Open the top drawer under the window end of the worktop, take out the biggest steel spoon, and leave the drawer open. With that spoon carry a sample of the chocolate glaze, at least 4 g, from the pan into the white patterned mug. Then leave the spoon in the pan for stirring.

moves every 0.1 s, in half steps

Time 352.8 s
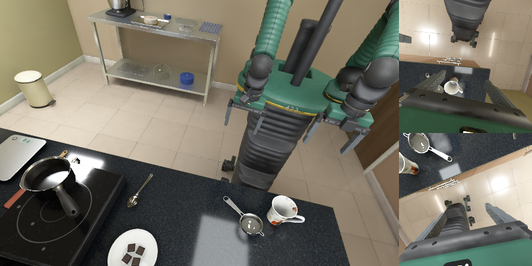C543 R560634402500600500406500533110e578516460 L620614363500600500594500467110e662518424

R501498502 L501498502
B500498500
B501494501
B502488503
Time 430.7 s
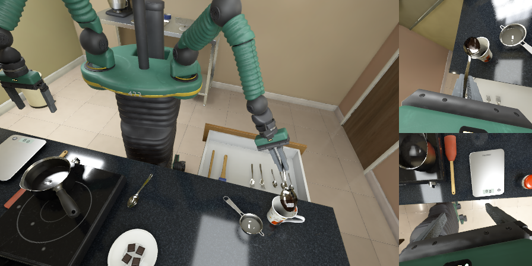C543 R359634406500600500400500504110e389513455 L599646362552573455427565520012e526534421

L500502503493492536500
L498504504491494537500
L497504502490494536500
L497502502490494536500
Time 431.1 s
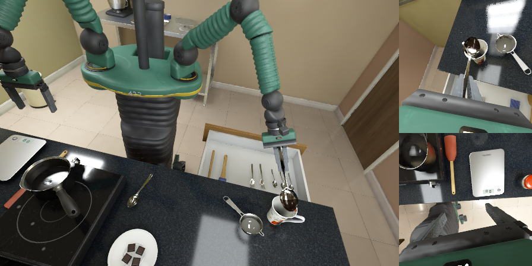C543 R359634406500600500400500504110e389513455 L599648362532583454410541512012e542534436

L496504501490494536500
L494504499489494537500
L493506501489494537500e565550559
L491504502490494536500
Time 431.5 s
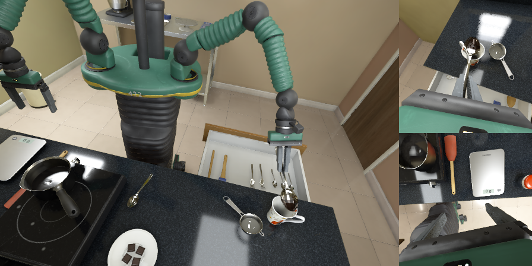C543 R359634406500600500400500504110e389513455 L599649363511586450402516506012e556542448

L491504502492496532500
L493502501494498525500
L494500499495498517500
L494498499496498508500
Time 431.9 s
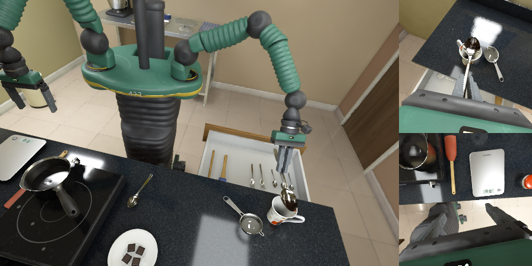C543 R359634406500600500400500504110e389513455 L598650362498585447400500504012e563549454

hold
hold
L497494502
hold
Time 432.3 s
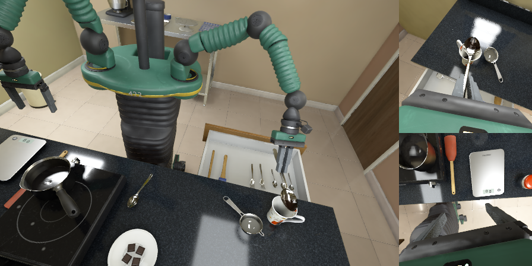C543 R359634406500600500400500504110e389513455 L598650362498585447400500503012e563550454

hold
L497496502
L496496501
hold
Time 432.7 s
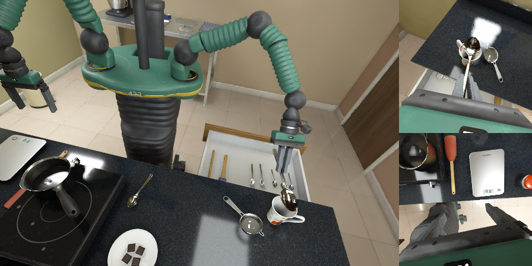C543 R359634406500600500400500504110e389513455 L597650362498585447400500503012e563550454

L497496502
hold
hold
hold
